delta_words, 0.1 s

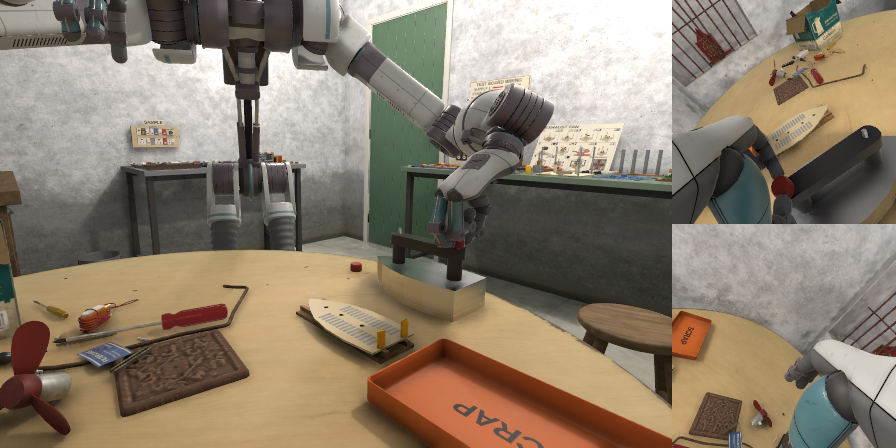R -309 -132 563, 0 100 0, 25 0 -97, 119, tips 21 -14 152, 30 130 154, 6 130 155. L 211 178 648, 0 100 2, 79 -1 61, 9, tips 24 -36 132, 27 -79 134, 9 -54 86. Base. Camera 291, 0 21 98, 100 0 0

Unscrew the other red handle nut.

R left 1 down 1 near 1 L left 1 up 1 away 1 tipnear 1 ccw 23 close 9t501494499i500505499m500500496 B500500500
